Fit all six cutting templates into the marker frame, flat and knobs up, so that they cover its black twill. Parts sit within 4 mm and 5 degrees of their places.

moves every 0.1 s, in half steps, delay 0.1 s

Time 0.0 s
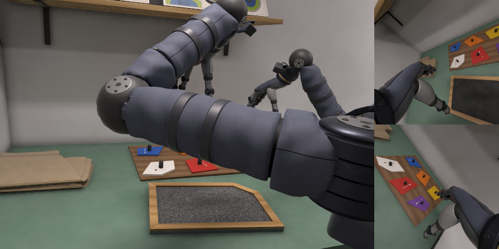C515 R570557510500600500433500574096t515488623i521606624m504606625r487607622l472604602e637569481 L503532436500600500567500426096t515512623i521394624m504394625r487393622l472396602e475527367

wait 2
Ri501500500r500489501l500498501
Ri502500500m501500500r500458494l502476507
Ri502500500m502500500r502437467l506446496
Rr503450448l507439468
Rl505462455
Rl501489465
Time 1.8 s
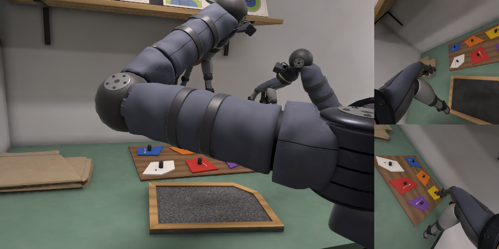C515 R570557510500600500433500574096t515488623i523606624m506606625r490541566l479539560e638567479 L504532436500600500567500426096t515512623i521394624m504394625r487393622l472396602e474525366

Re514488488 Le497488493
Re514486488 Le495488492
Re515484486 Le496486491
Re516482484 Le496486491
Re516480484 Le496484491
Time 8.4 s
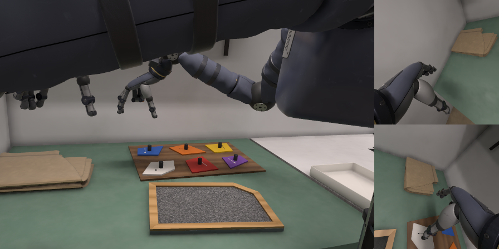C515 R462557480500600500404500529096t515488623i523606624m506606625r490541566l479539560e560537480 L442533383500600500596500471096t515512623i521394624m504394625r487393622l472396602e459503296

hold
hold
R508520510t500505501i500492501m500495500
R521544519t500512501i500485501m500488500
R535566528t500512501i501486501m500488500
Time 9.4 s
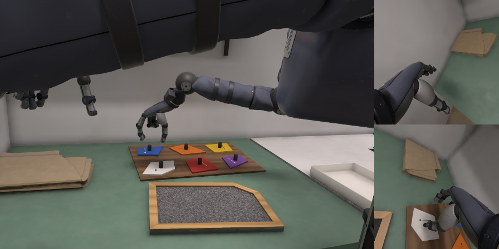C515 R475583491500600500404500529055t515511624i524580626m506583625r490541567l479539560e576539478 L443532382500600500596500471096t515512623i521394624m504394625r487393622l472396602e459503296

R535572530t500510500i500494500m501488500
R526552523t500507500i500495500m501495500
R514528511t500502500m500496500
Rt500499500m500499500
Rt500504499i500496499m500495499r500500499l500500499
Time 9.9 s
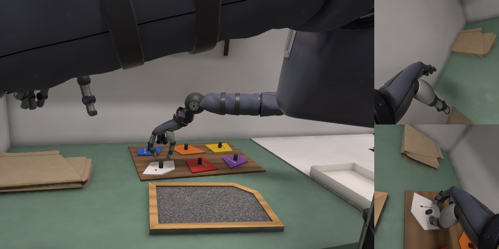C515 R482598497500600500404500529033t515523624i524570626m506570625r490541567l479539560e583539476 L443533382500600500596500471096t515512623i521394624m504394625r487393622l472396602e459503296

Rt500502500i500499500m500499500
Rt500505499i500498499m500498499
Rt500500501i500502500m500502500
R498506499t500499500i500501500
R498518499
R498528499t500502499m500499500
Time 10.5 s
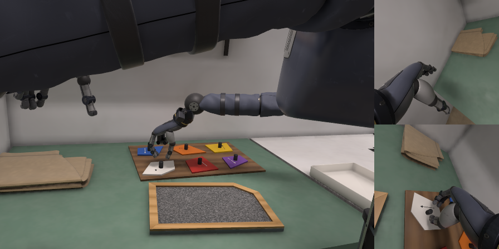C515 R482599497500600500404500529030t515525624i524569625m507569625r490540566l479539559e583540476 L443532382500600500596500471096t515512623i521394624m504394625r487393622l472396602e459503296

R500532500t500507499i499498500m500497500r500500499l500500499
R500528500t500501500i500499500m499500500r500500501l500500501
R500522500t500504500i500497500m500498500r500500499l500500499
R500514500t500499500i500499500m500499500r500500501l500500501
Rt500505499i500498499m500497499r500500499l500500499
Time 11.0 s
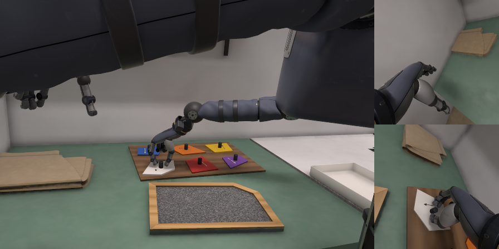C515 R482606497500600500404500529024t515529624i524567625m506567625r490540565l479539559e581542474 L443532382500600500596500471096t515512623i521394624m504394625r487393622l472396602e459503296

Rt500498500i500501500m500500501r500500501l500500501
Rt500501501i500497501m500497501
Rt500501501i500491501m500491501
Ri500495500m500495500
Rt500504500i500494499m500494499
Rt500504500
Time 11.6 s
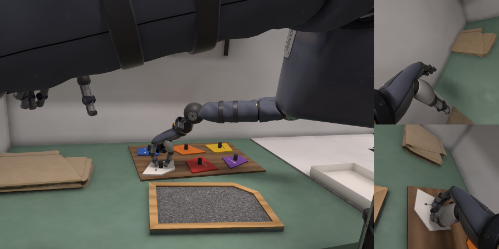C515 R482606497500600500404500529014t515531624i524560626m506560626r490540566l478539560e581542474 L443533382500600500596500471096t515512623i521394624m504394625r487393622l472396602e459503296

Rt500504500m500498500
Rt500501500
R500498500t500506498i499497499m500497498r500500498l501500499
R500492500t501511496i499495498m500494497r500500497l501500497
R500478500t501512496
R500462500t501512496i499494498m499493497r500500497l501500497
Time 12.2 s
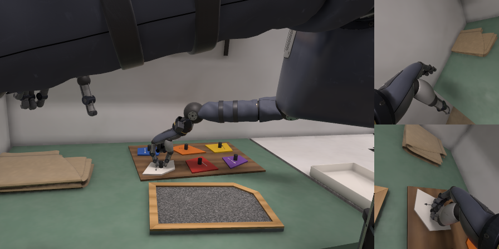C515 R482606497500600500404500529009t515534624i524558625m506558625r490540565l479539559e581542474 L443533382500600500596500471096t515512623i521394624m504394625r487393622l472396602e459503296

R500454500r500500497
R498454499l500500498
R500464500m500494498r500500497l500500498
R500476500
R501490498r500500497l500501498
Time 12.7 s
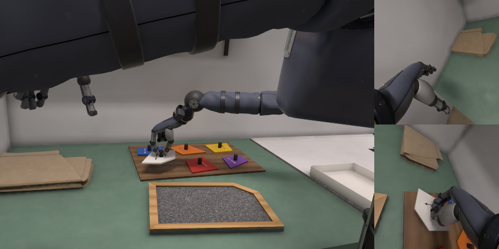C515 R481595497500600500404500529008t516535624i524557625m506558625r491540560l479539555e583539477 L443532382500600500596500471096t515512623i521394624m504394625r487393622l472396602e459503296

hold
R500498500
Rr499501499l500501498
hold
hold
R512500491500492500500t500511497r500501499l500501499
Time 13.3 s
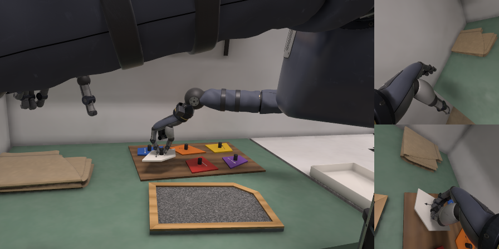C515 R481594497500600500404500529008t516535624i524557625m506558625r490541557l478541551e583538478 L443533382500600500596500471096t515512623i521394624m504394625r487393622l472396602e459503296

R525500482500480500500
R539500474502470501500
R551498465501462503500m500493497r500502499
R562500458499454502500
R568500452499446502500
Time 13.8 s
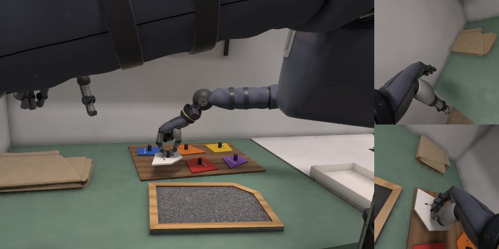C515 R489594491499600501400499509008t515535624i524557625m506558625r490542556l478542551e592531482 L443533382500600500596500471096t515512623i521394624m504394625r487393622l472396602e459503296

R572500450499444502500e541422536
R573498448499442502500e531428530
R573498448499442502500
R573500448499442502500
R573500448499442502500
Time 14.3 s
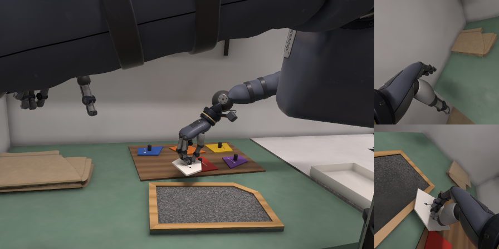C515 R508594478497600500409498458008t515535624i524557625m506558625r490543556l478542551e602512490 L443533382500600500596500471096t515512623i521394624m504394625r487393622l472396602e459503296

R575500449499442502500
R575500449497442501500
R574500451497442501500
R572500450497444501500
R568504452497446501500
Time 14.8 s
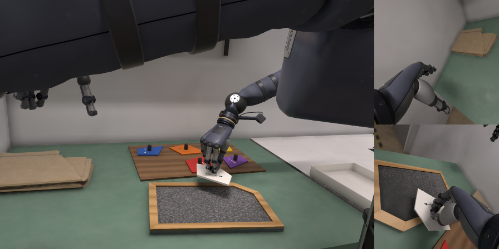C515 R528594464496600498443496418008t515535624i524557625m506558625r490543556l478542550e607505490 L443533382500600500596500471096t515512623i521394624m504394625r487393622l472396602e459503296

R557516459497454501500
R546528469498464499500
R527534481500478500500
R511534493
R502522497
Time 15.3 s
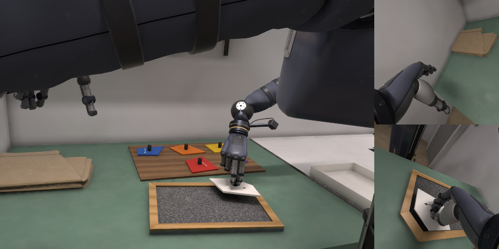C515 R542599455496600495478494403008t515535624i524557625m506558625r490543556l478542550e609507489 L443532382500600500596500471096t515512623i521394624m504394625r487393622l472396602e459503296

hold
hold
hold
R500504500503502499500
R500510500505504499500
